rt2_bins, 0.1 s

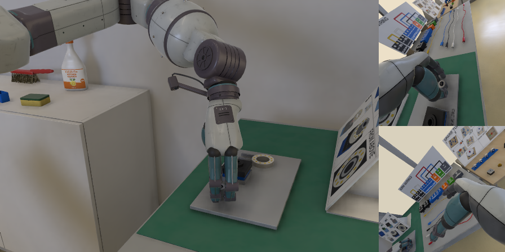R 701 -41 281, -9 93 -36, 93 -5 -36, 119, tips 21 -14 152, 30 130 154, 6 130 155. L 515 544 41, 0 1 -100, -82 58 1, 33, tips 21 -31 153, 34 -85 155, 9 -84 155. Camera 942 123 406, -72 59 -37, 64 76 -4

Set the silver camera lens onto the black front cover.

0 128 128 128 128 128 128 0 128 128 128 128 128 128 128 128 128 128 128 128 128 128 128 201 128 126 128 128 130 128 128 130 128
